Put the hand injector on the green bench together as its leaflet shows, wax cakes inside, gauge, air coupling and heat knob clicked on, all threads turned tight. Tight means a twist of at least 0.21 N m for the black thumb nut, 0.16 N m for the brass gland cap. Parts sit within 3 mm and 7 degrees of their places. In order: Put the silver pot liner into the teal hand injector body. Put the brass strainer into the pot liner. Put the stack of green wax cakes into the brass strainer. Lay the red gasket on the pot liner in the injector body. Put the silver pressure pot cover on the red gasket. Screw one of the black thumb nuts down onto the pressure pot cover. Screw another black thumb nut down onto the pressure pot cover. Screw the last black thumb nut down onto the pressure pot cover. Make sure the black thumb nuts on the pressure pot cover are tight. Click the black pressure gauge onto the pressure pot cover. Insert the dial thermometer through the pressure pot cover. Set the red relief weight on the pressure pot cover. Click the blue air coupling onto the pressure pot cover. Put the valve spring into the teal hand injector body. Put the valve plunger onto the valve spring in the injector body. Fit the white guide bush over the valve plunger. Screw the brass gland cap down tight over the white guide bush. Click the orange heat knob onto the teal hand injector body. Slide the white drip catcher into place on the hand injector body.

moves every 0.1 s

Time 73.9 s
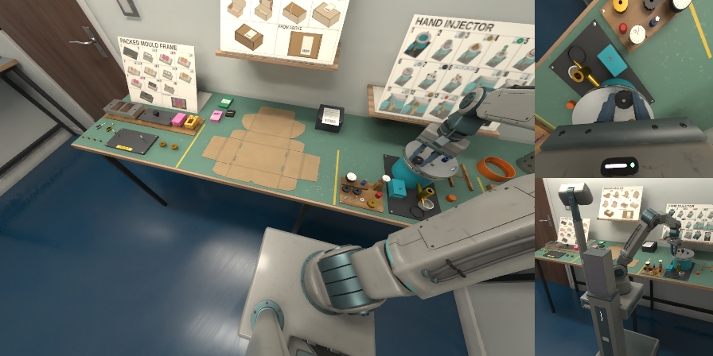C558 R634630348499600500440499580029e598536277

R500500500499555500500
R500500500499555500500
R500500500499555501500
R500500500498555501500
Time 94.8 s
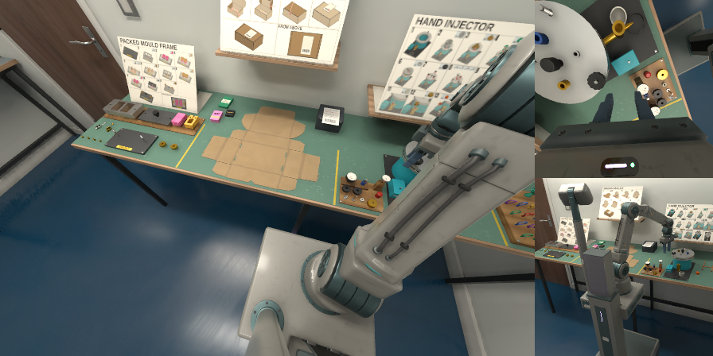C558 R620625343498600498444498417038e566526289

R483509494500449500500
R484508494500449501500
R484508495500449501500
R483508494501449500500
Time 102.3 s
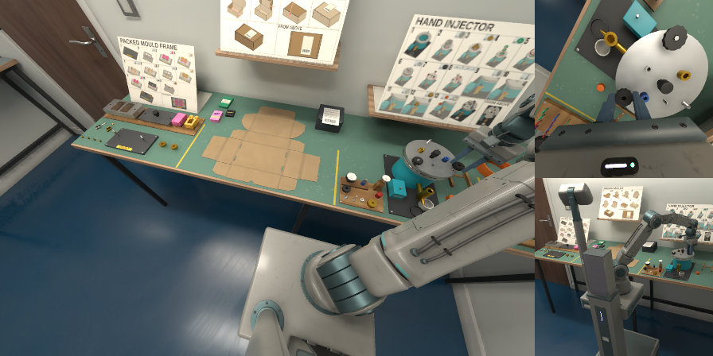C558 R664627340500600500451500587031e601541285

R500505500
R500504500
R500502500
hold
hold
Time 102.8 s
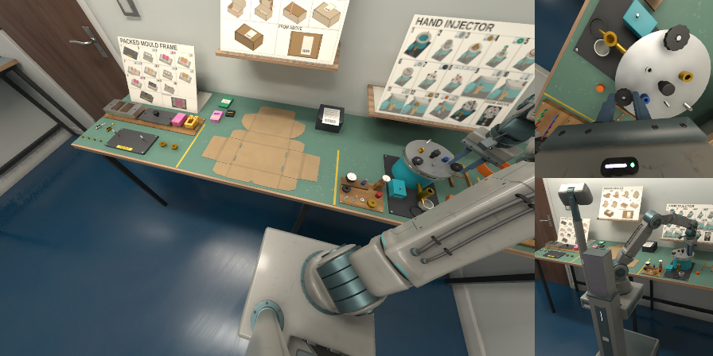C558 R664628340500600500451500587031e601541285

R500502500500522500500
R500502500500545500500
R500502500500555501500
R500502500500556501500
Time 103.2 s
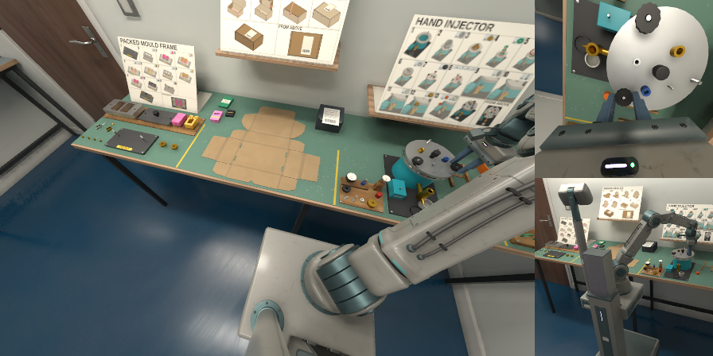C558 R664628340500600500500500600031e599541288

R500502500500556500500
R500502500500556500500
R500502500500555500500
R500502500500555500500
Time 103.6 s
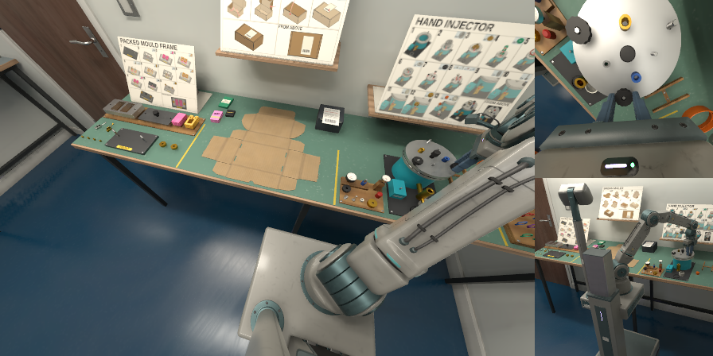C558 R663628340500600500573500569031e596540292

R500502500500556500500
R500502500500556501500
R500502500500556501500
R500502500500556500500
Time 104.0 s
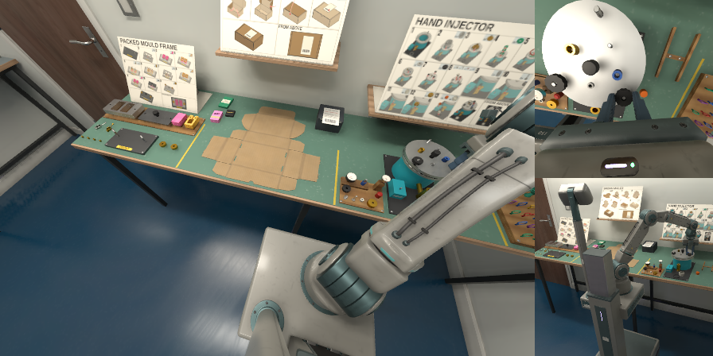C558 R664628340500600500600500494030e593541296

R500502500500556500500
R500502500500556501500
R500502500500556501500
R500502500500556501500
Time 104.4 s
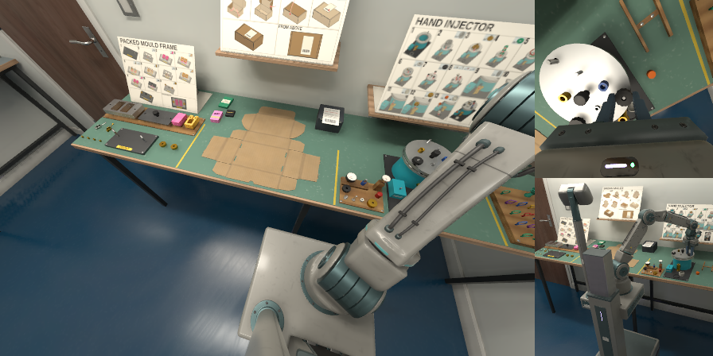C558 R664628340500600500564500424030e590541301

R500502500500556501500
R499503500500555500500
R499503501500555500500
R499503501500556501500
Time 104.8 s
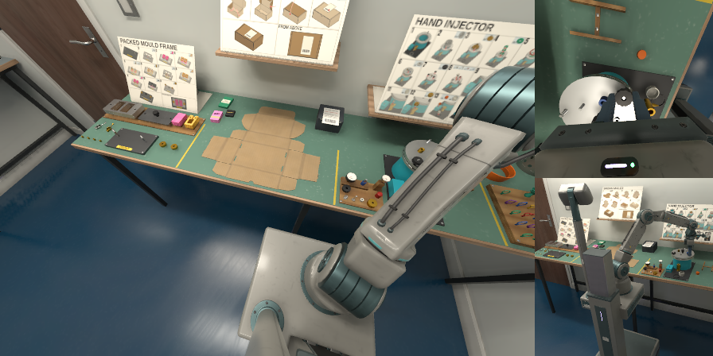C558 R664628340501600500489500401030e587543306

R499503501500556501500
R500503501500556501500
R500503501500556500500
R500503501500556500500
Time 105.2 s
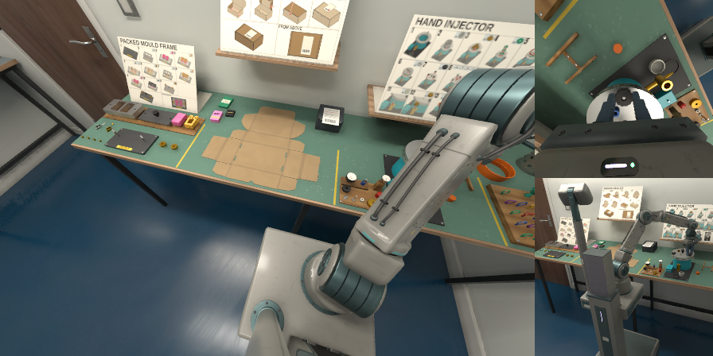C558 R664628340500600500420500440030e584545311

R500503501500556500500
R500503501500555500500
R500503501500555500500
R500503501500556500500e493511517
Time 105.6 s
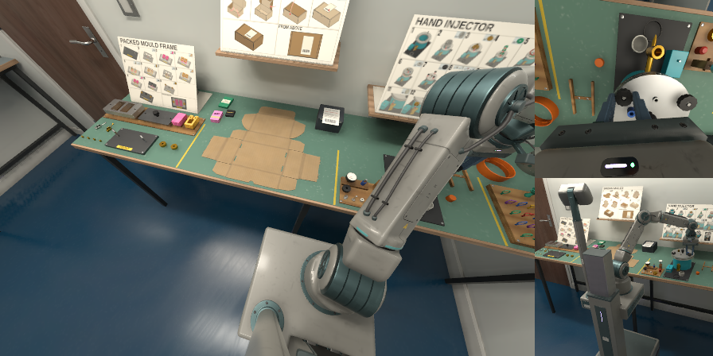C558 R664628340500600500401500516030e582548316

R500503501500556501500
R500503501500556501500
R500503501500556500500
R500503501500552500500
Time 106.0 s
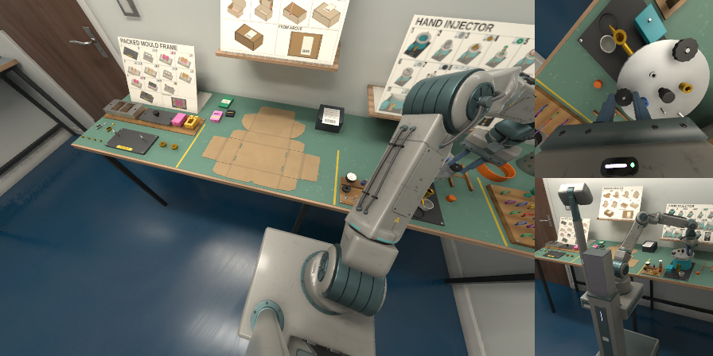C558 R664628340500600500444500583030e579553322

R500503501500533500500
R500503501500513500500
hold
hold
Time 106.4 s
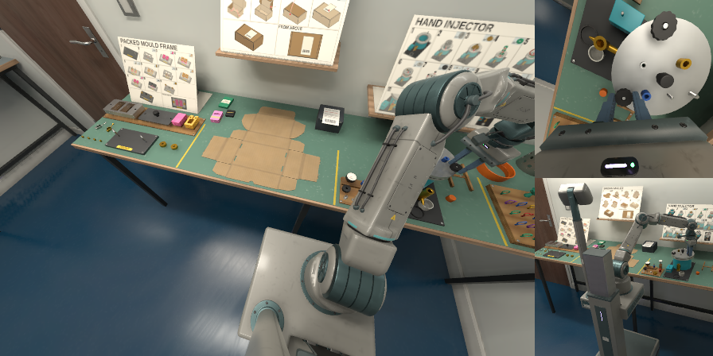C558 R664628340500600500471500596030e578554324

R500500500
hold
hold
hold
R500500500500500500510
